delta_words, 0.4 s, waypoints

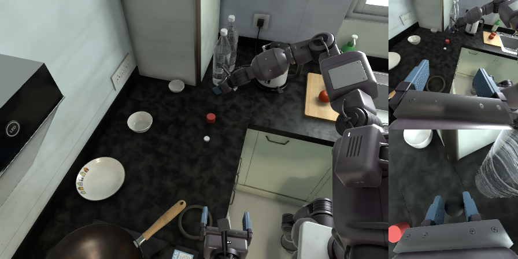R 103 991 1020, -56 74 37, 54 0 84, 40. L 63 695 247, 8 30 95, 99 8 -11, 94. Camera 1050, -2 80 61, 100 2 0

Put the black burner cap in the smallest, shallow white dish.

R left 108 up 94 near 13 cw 5 close 39 L down 1 tipaway 0
